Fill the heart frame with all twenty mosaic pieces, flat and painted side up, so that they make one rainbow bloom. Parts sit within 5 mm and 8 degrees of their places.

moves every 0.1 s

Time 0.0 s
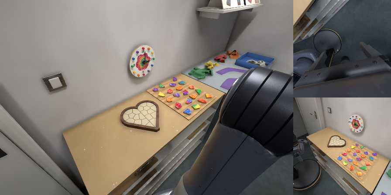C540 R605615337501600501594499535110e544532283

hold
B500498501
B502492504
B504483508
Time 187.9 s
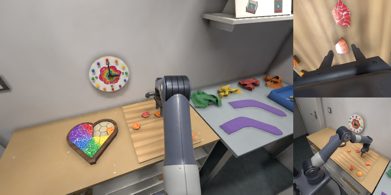C540 R523666416500600500465500594060e526567342

hold
R499500498500498500500
R499501497500497500500
R498504496501497500500
R498506496501496500500
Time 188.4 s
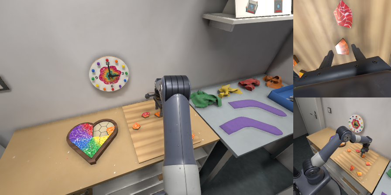C540 R523667415500600500462500593060e526567342

R498508498
R500510498
R501509499
R501507499
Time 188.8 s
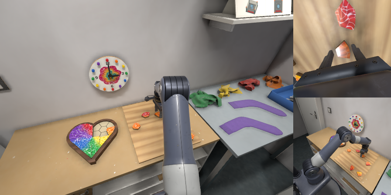C540 R522671415500600500460500592060e525568343

R500505499
R500502499
hold
R500499499500499500460
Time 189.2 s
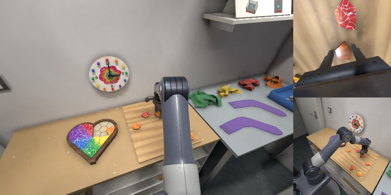C540 R522672415500600500460500592060e525569343

R500499499500499500460
R500499499500500500460
R501499499500500500460
R501500499500500500490
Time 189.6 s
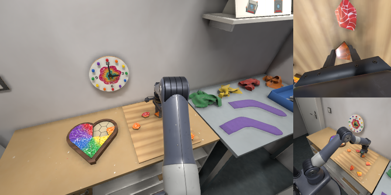C540 R522672415500600500459500591043e525569343

R500500499500500500490
R500499499500500500490
R500498499
R500495499
R500491500
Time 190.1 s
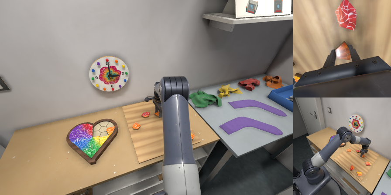C540 R522671415500600500459500591043e525568343

R501487500
R501485499
R500486499
R500490499
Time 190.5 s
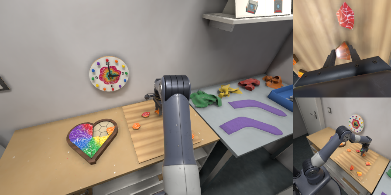C540 R522666415500600500459500591043e525566342

R500493499
hold
hold
hold
R497498498500502500500
